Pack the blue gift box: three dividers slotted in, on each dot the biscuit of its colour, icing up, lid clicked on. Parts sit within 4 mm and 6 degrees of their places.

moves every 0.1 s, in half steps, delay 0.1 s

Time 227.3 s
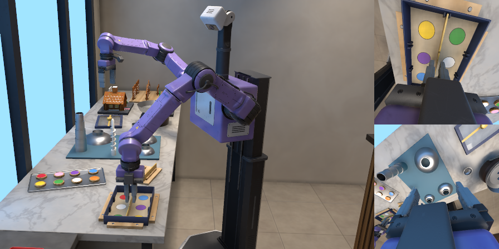C519 R401610728500600500532500595094e470572772 L455675553500600500400500501014e514564573

L516448582500512500500
L522464627500516500500
L529480654500518500500
L531492666500518497500e504454578
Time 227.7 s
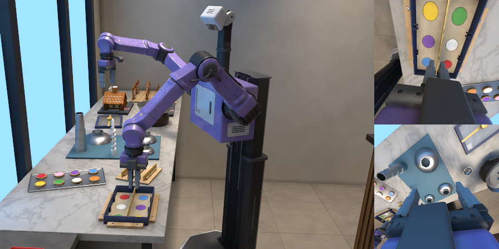C519 R401610728500600500532500595094e470572772 L458668569499600500400499509014e517555582

L533498671501520498516
L531500672501520498500
L533500673501520498500
L533500673500518500500
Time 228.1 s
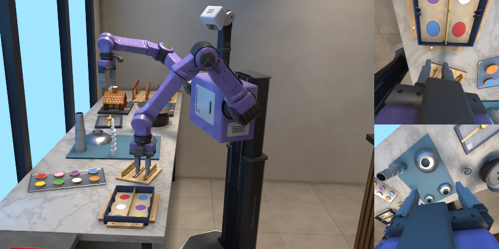C519 R401610728500600500532500595094e470572772 L463668597500600500402500520030e517549596

L533502668500518500500
L526518636501514498500
L519534595503512500500
L508534552503506500500
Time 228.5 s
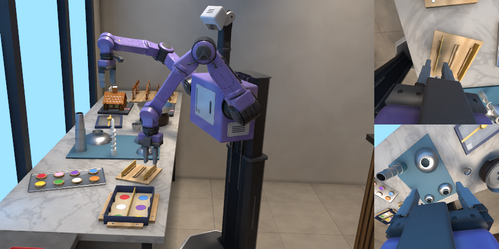C519 R401610728500600500532500595094e470572772 L467670621500600499404500528030e516548610

hold
L501508508
hold
L502500501
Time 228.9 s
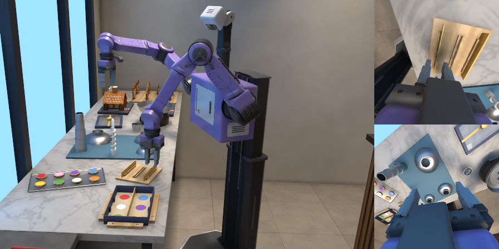C519 R401610728500600500532500595094e470572772 L468673624500600500404500530030e515549612

hold
hold
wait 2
L500512500500500500490
L500526497
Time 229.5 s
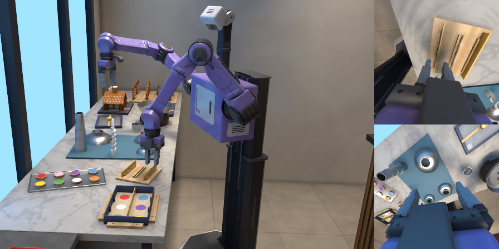C519 R401610728500600500532500595094e470572772 L468673624500600500404500530030e515549611

L500534497
L498532499
L500524500
L500518500
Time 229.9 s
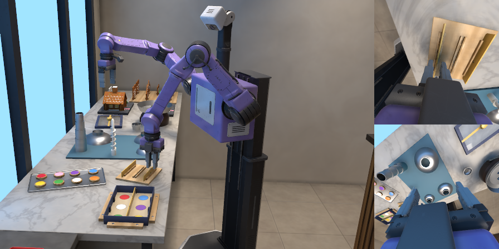C519 R401610728500600500532500595094e470572772 L467678623500600500405500530020e511552612

hold
hold
hold
L500500500500500500480
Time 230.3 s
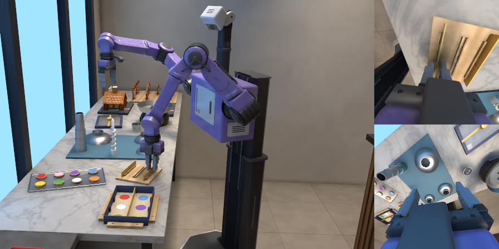C519 R401610728500600500532500595094e470572772 L467679623500600500404500530020e510553612

Le499500492
hold
hold
hold
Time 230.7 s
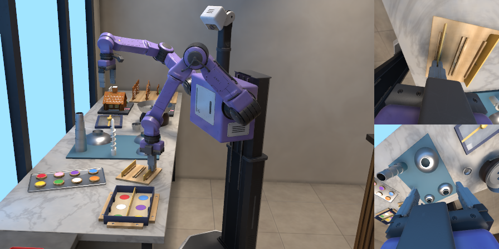C519 R401610728500600500532500595094e470572772 L467679623500600500404500530002e510553611

hold
L500490500
L500478500
L500460500
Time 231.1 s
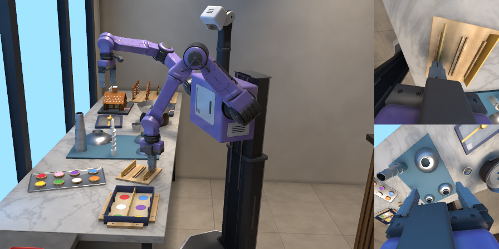C519 R401610728500600500532500595094e470572772 L467678623500600500404500530002e511552611

L501448493500504500500
L497444463500520500500
L494450424500540500500
L490464383500558500500
